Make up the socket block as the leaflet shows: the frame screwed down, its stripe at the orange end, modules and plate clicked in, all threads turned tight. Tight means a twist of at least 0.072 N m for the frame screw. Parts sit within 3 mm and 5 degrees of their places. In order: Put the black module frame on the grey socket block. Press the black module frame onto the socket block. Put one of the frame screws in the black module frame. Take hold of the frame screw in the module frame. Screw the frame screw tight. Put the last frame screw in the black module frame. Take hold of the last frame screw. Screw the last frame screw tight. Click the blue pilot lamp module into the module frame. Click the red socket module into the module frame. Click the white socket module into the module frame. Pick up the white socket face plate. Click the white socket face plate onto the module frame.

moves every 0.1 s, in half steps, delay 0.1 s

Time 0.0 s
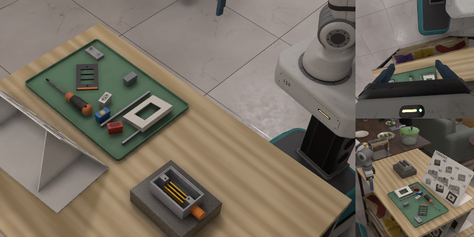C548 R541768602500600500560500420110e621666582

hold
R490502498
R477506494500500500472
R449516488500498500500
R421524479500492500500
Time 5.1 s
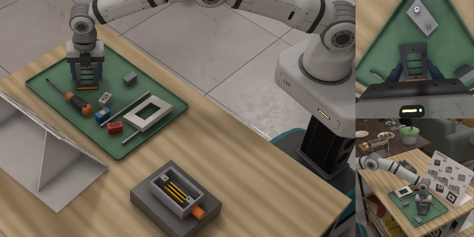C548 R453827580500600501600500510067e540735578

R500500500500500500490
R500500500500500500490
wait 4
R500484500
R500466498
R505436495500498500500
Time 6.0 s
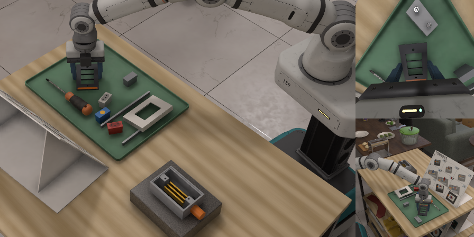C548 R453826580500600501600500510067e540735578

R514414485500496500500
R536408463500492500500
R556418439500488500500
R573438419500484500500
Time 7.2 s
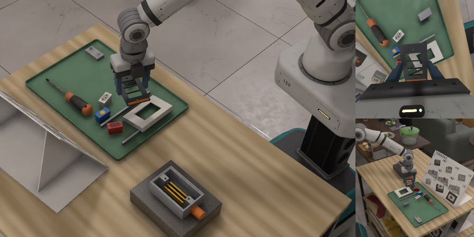C548 R491797537499600502592500540067e570693559

R584484407500480500500
R586486408500480500500
R587486406500480498500
R587484406499480498500
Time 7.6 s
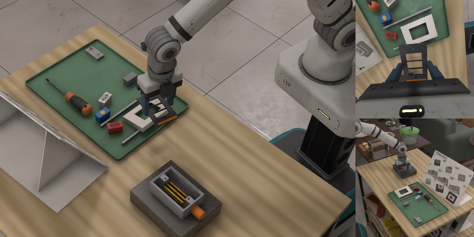C548 R509794517498600502585501553067e581686551

R585486405498480500500
R580488406500482500500
R572490408500484500500
R554498414499488498500
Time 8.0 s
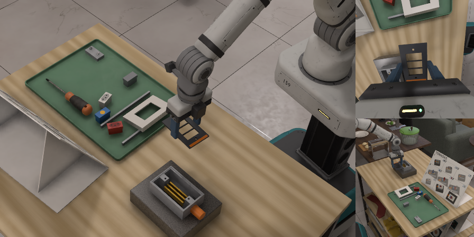C548 R527791497498600502576500565067e591683543

R537504425499492498500
R516512436
R498516450500498500500
R487516468
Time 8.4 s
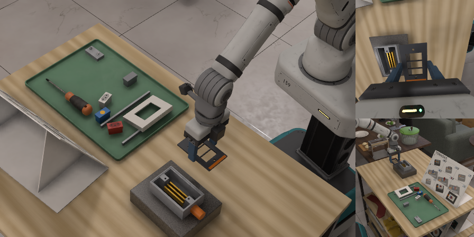C548 R536792480499600501571500570067e593686535

R486512480
R489508487
R492504492
R495502497
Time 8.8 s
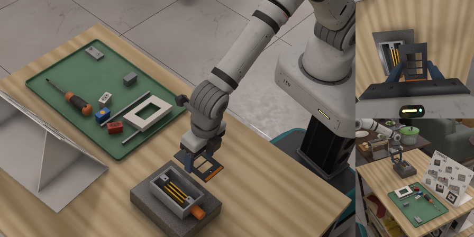C548 R533795475499600501571500570067e591690531

hold
R500500500
hold
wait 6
R490504489498500501500
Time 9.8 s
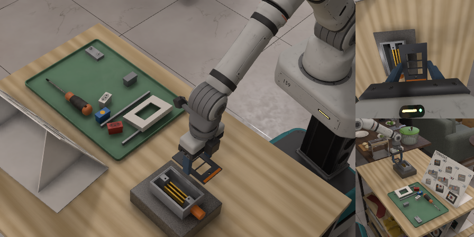C548 R533795474499600501571500570067e590690531

R477508478
R463516464496500499500
R457522457496502499500
R460524460496502501500
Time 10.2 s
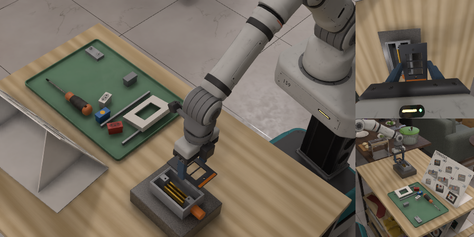C548 R528797470499600500571501570067e587694528

R468524470
R480522481496500501500
R488520489
R495514497
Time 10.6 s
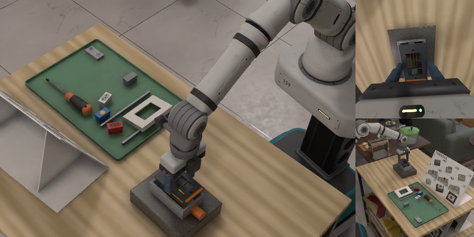C548 R521802463499600497572503570067e581702523

R500510500
R500506500
R500502500
R500502500
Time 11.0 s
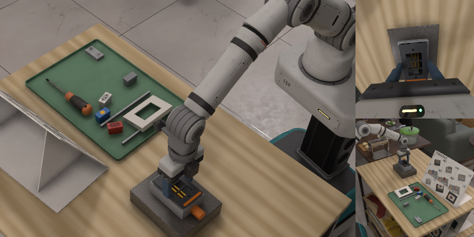C548 R521805462499600497572503570067e581704522

hold
R501502502
R501502504
hold
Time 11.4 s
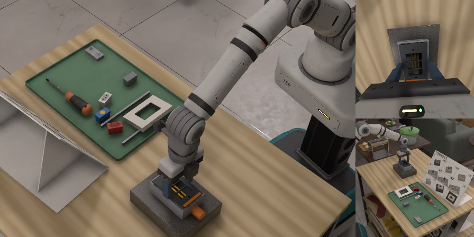C548 R521805462499600497572503570067e580704522

R499500504
R501500504502500499500
R501502504506500499500
R501504502508500500500
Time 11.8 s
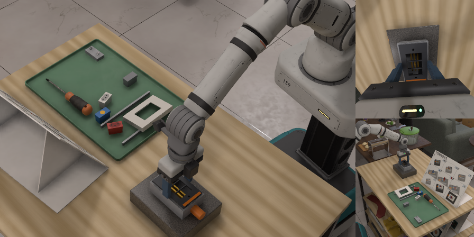C548 R521806463499600497572503569067e580704523

R500504500
R500504500502500499500
hold
hold
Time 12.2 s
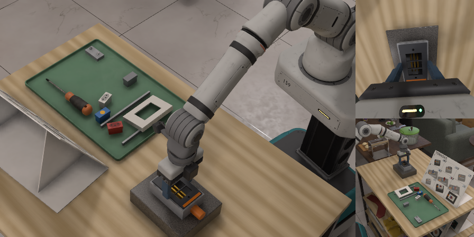C548 R521806463499600501572500569067e580706521

R500502498500500500513
R500500498
hold
R502500500
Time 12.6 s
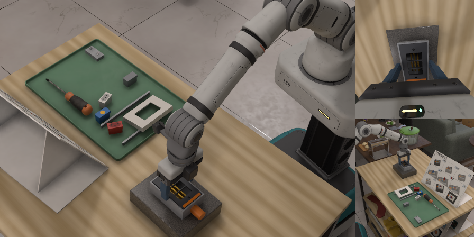C548 R520806463499600500572500569079e580706521

hold
hold
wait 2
R500482500
R499464506500500500460
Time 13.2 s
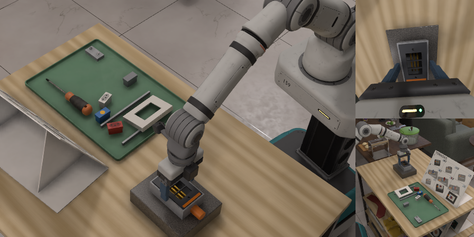C548 R521806463499600501572500569080e580706521

R488446532500500500460
R473440561500498500460
R459454591500496500460
R453476608500494500460
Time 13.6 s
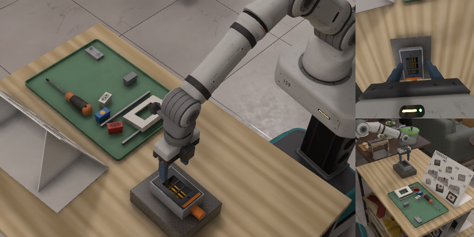C548 R517795472499600500571500570059e581700527

R449494615500494500464
R446502619500492500500
R448506619502492500500
R449504617502492499500
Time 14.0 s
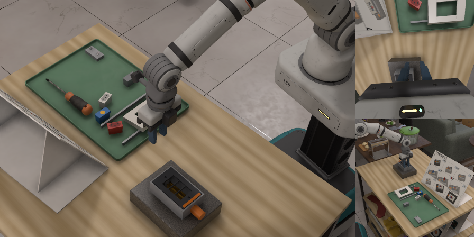C548 R506794496499600500567501574023e578694539

R449504617500490500500
R447504617500490500500
R449504617500492500500
R447504615502492500500
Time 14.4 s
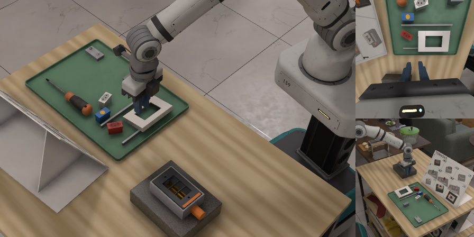C548 R495795522500600500562501578019e573693551

R447506617502492500500
R449506617500492500500
R449504617500490500500
R447504617500490500500
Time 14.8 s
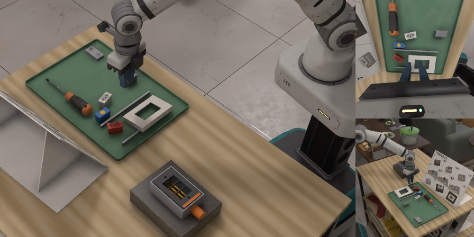C548 R484796547500600499557501582019e566695562

R447506617502492500500
R447506617502492500500
R449504617500492500500
R449508617500492500500
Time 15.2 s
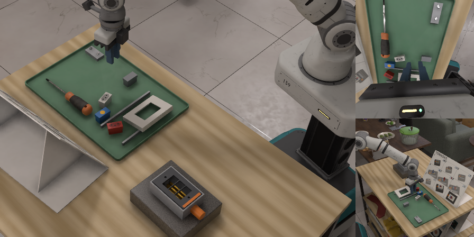C548 R473797572500600500552500586019e559701574

R450516613500492500500
R452526604500492500500
R461540583
R473552561501498502500
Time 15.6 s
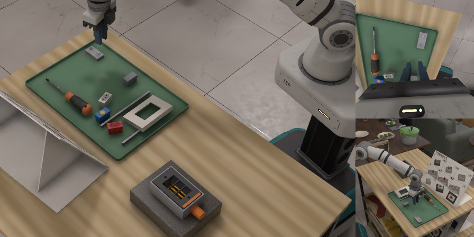C548 R462801595500600499547501589019e551712585

R485554536501498502500
R492548517
R499540506
R500530502
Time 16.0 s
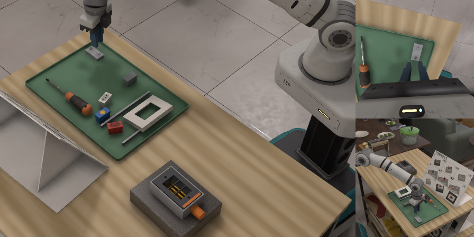C548 R459812602500600500546501589019e547721590

R500518500
R500510500
R500506498
hold
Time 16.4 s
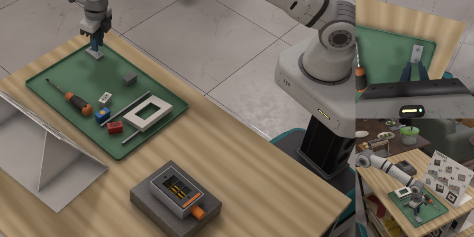C548 R459816602500600500546500589019e546723590

hold
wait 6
R501512504
R502524507
R501530504
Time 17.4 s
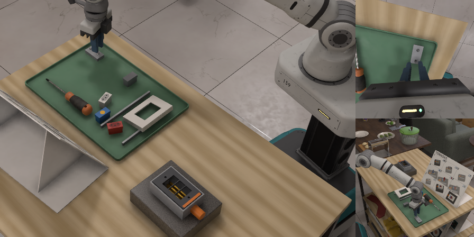C548 R460818603499600500546500589019e545724590

R501524502
R500518500
R500510500
R500506500
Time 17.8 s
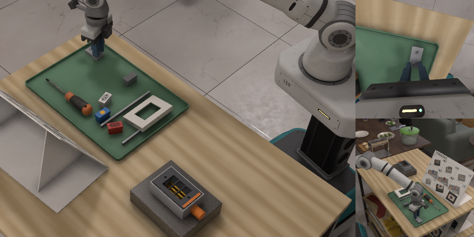C548 R460823603500600500546500589019e544726591

hold
hold
R500500500500500500481
hold
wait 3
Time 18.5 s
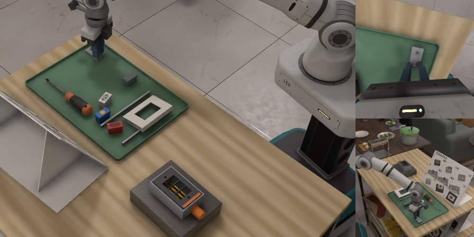C548 R460823603499600500546500589019e544727591

hold
hold
hold
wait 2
R500488500
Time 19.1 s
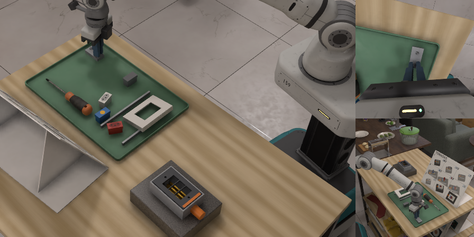C548 R460823603499600500546500589008e544727591

R500474500
R502456499
R505442489500498500500
R517428463500494498500
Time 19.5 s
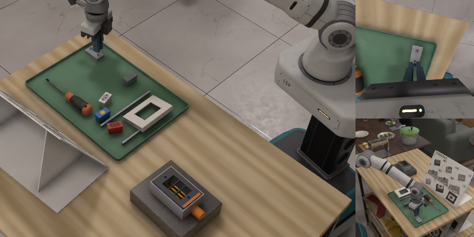C548 R460817603499600500546501589008e545724591

R531422433500490498500
R545438406500484500500
R553460391500476500500
R555478386500472498500
